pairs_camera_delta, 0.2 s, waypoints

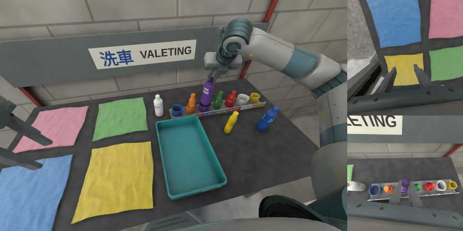R 180 -175 641, -1 21 98, 100 -2 2, 21. L -369 104 369, 14 64 76, -21 -73 65, 61. Base. Head -12 48. Camera 573, 0 -67 -74

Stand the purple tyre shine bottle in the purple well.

R: position x=+1 y=+2 z=+2 rotation rx=+0.1 ry=+0.0 rz=+0.0 grip=-6 | L: position x=+0 y=+0 z=+0 | base forward=+0 left=+0 turn_left=+0.0
